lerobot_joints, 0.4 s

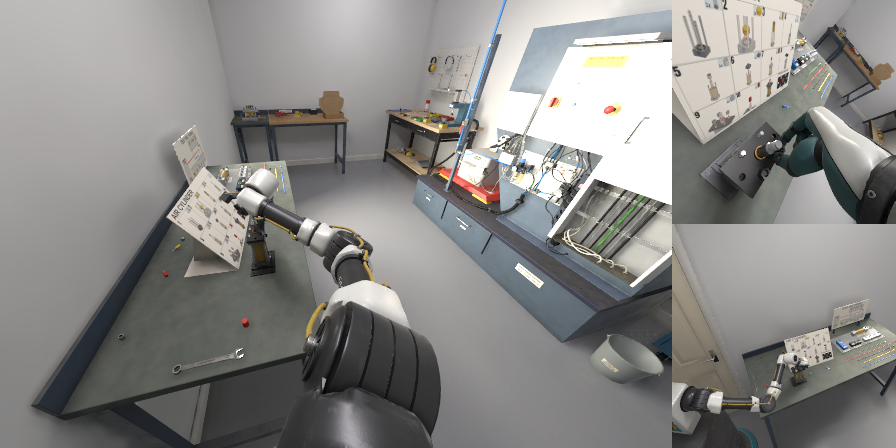R joints 20 62 82 36 -76 39, 457 -662 1038, 1 0 -100, 69 -72 1, 1, tips 14 34 124, 18 57 125, 7 45 70, -10 42 62, -21 40 56. Torso joints 391. Base. Head -74 35. Camera 22 -92 1510, 21 -79 -58, -96 -27 1
{"j1.pos": 20.3, "j2.pos": 61.8, "j3.pos": 82.1, "j4.pos": 36.4, "j5.pos": -75.9, "j6.pos": 39.0, "grip.pos": 1, "thumb_x.pos": 14.4, "thumb_y.pos": 34.4, "thumb_z.pos": 124.2, "index_x.pos": 17.7, "index_y.pos": 56.9, "index_z.pos": 125.5, "middle_x.pos": 6.8, "middle_y.pos": 44.7, "middle_z.pos": 69.6, "ring_x.pos": -10.1, "ring_y.pos": 41.7, "ring_z.pos": 62.2, "little_x.pos": -21.3, "little_y.pos": 40.5, "little_z.pos": 56.5, "t1.pos": 390.7, "forward.pos": 0.0, "left.pos": 0.0, "turn_left.pos": 0.0, "pan.pos": -74.5, "tilt.pos": 34.8}

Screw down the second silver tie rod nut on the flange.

{"j1.pos": 20.4, "j2.pos": 61.8, "j3.pos": 82.2, "j4.pos": 36.4, "j5.pos": -75.9, "j6.pos": 39.0, "grip.pos": 8, "thumb_x.pos": 18.1, "thumb_y.pos": 30.0, "thumb_z.pos": 124.2, "index_x.pos": 15.3, "index_y.pos": 62.1, "index_z.pos": 125.6, "middle_x.pos": 6.8, "middle_y.pos": 44.6, "middle_z.pos": 68.7, "ring_x.pos": -10.1, "ring_y.pos": 41.7, "ring_z.pos": 62.4, "little_x.pos": -20.9, "little_y.pos": 40.5, "little_z.pos": 56.4, "t1.pos": 390.7, "forward.pos": 0.0, "left.pos": 0.0, "turn_left.pos": 0.0, "pan.pos": -74.4, "tilt.pos": 34.9}
